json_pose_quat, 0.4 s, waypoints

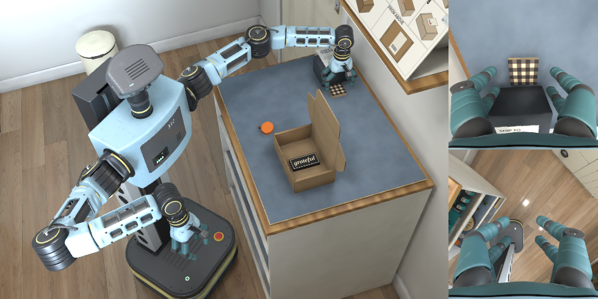R 393 -222 163, 21 0 -98, 0 -100 0, 40, tips 18 -28 131, 19 28 131, -19 28 131, -19 -28 131. L 408 668 61, 0 -1 -100, -70 -72 1, 82, tips 18 49 131, 19 -49 131, -19 -49 131, -19 49 131. Base. Camera 928 -630 1422, -41 46 -78, 82 57 -10
{"right": {"position": [0.393, -0.222, 0.163], "rotation": [0.000, 0.994, -0.001, 0.105], "gripper": 0.040, "thumb": [0.018, -0.028, 0.131], "index": [0.019, 0.028, 0.131], "middle": [-0.019, 0.028, 0.131], "ring": [-0.019, -0.028, 0.131]}, "left": {"position": [0.408, 0.668, 0.061], "rotation": [0.007, 0.927, -0.375, 0.001], "gripper": 0.082, "thumb": [0.018, 0.049, 0.131], "index": [0.019, -0.049, 0.131], "middle": [-0.019, -0.049, 0.131], "ring": [-0.019, 0.049, 0.131]}, "base": [0.000, 0.000, 0.000]}

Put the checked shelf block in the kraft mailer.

{"right": {"gripper": 0.041, "middle": [-0.019, 0.028, 0.132], "ring": [-0.019, -0.029, 0.131]}, "left": {"position": [0.408, 0.666, 0.046], "rotation": [0.001, 0.928, -0.373, 0.000]}}
